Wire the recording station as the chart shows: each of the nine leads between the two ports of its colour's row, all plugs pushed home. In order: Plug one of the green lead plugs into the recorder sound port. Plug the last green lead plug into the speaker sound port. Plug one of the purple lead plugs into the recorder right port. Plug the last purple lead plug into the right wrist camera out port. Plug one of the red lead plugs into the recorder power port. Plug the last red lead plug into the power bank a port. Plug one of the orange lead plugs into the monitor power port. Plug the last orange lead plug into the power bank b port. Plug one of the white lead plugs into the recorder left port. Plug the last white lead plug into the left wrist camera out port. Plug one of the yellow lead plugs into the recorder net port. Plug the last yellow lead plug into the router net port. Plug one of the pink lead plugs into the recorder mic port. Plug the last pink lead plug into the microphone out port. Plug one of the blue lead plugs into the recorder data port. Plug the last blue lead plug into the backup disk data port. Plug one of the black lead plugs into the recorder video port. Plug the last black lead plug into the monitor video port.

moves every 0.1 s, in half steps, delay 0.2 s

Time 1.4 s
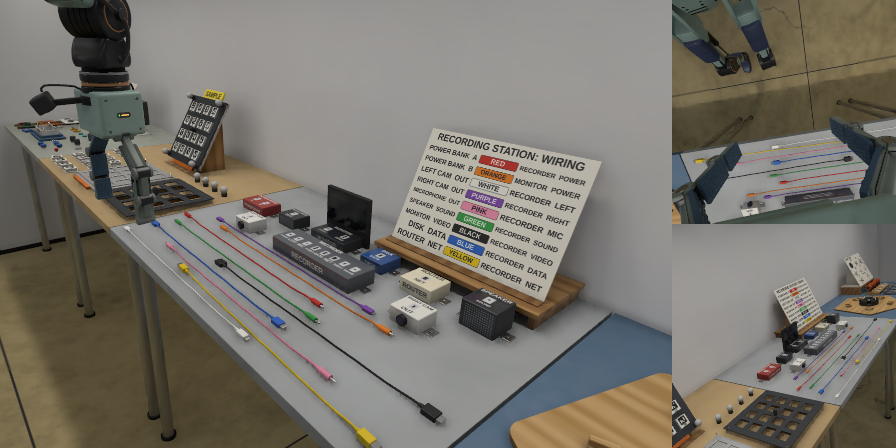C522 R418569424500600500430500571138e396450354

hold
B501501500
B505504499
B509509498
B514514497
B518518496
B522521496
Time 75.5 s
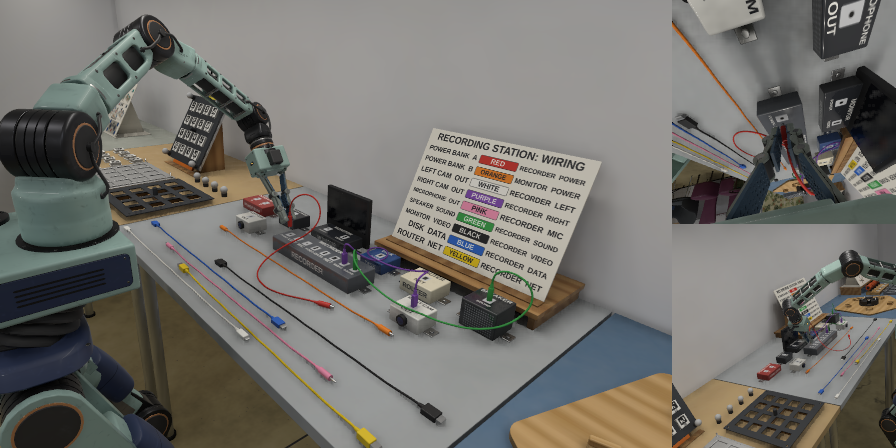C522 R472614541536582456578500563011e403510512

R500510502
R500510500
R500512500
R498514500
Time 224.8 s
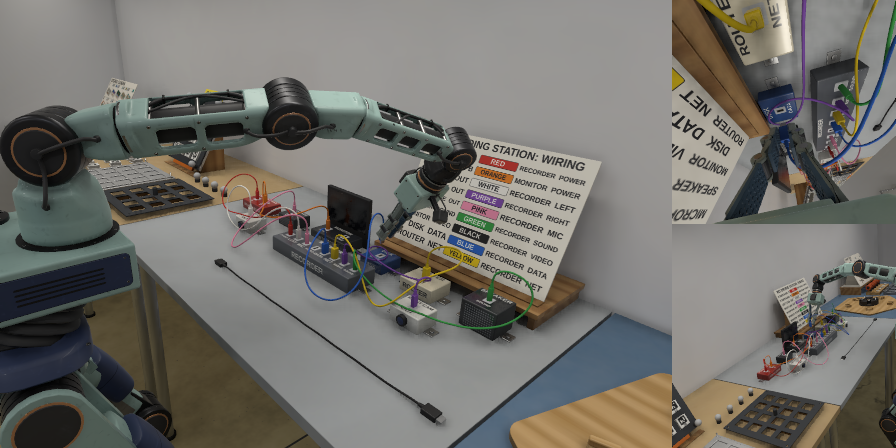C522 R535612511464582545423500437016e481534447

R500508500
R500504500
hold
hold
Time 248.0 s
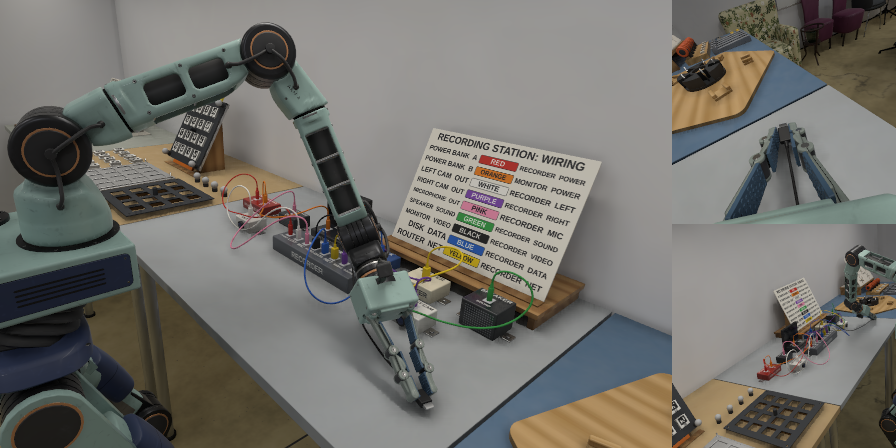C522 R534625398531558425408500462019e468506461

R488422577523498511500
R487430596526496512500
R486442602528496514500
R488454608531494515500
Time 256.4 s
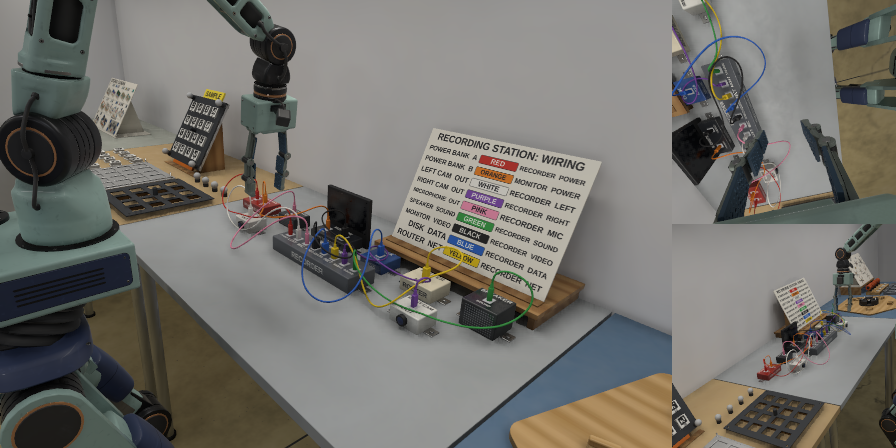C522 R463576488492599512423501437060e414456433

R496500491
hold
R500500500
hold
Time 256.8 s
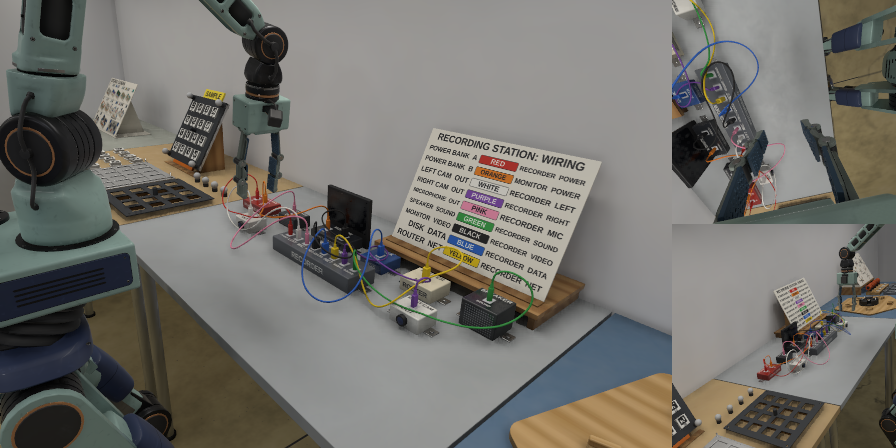C522 R461576486491599512423500437060e412456433

hold
hold
hold
hold
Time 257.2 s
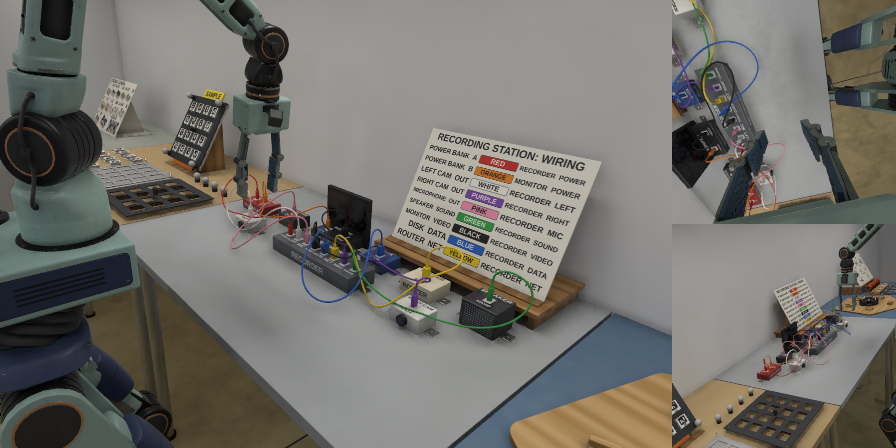C522 R461576486491599511423500436060e412456433

hold
hold
hold
hold
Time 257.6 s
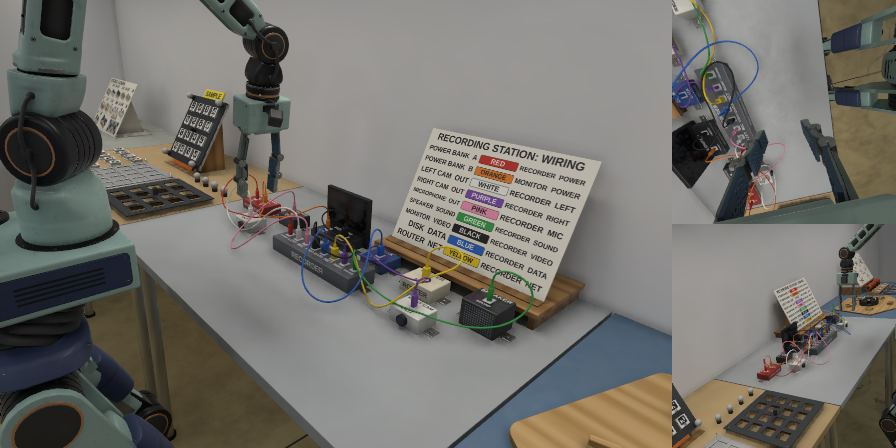C522 R461576486491599511423500436060e412456433

done
